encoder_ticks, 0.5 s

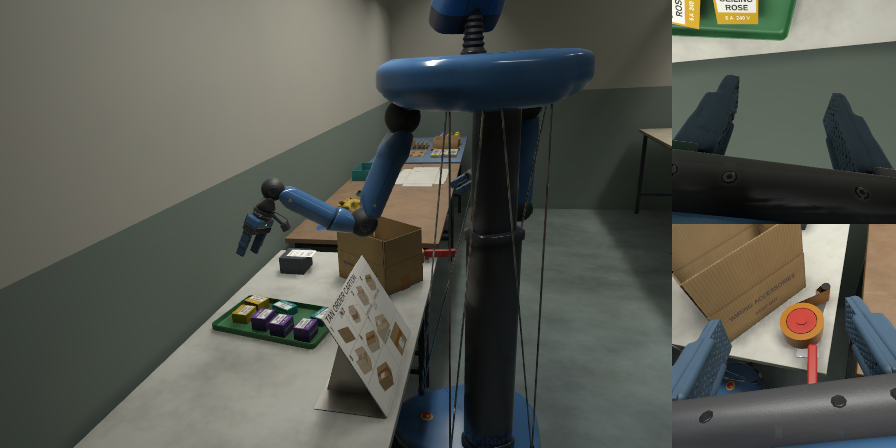R joints 22 -3 122 70 -111 111, 411 -138 325, 18 87 -45, 98 -19 2, 94. L joints 85 17 106 1 -96 -35, 136 745 280, 7 45 -89, -76 60 25, 70. Torso joints 767. Base. Camera -1455 800 850, 93 -21 -30, -24 -97 -7
2298,2012,3432,2845,786,3309,94,3011,2247,3251,2064,956,1649,70,767,0,0,2048

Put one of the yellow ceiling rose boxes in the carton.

2298,2012,3432,2845,786,3309,94,2932,2256,3028,2103,1003,1648,70,767,0,0,2048
